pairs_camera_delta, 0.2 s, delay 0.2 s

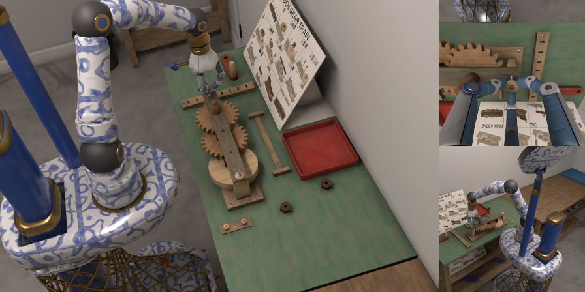R -35 -189 1638, 13 64 76, 26 -76 60, 20, tips 0 -18 145, 16 9 146, -16 8 146. Base. Camera 2092, -13 -65 -75

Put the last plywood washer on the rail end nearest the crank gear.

position x=+2 y=+11 z=+14 rotation rx=+0.1 ry=+0.1 rz=-0.1 grip=-15 thumb thumb_x=+0 thumb_y=+7 thumb_z=-3 index index_x=-10 index_y=-6 index_z=-5 middle middle_x=+10 middle_y=-5 middle_z=-5 | base forward=+0 left=+0 turn_left=+0.0
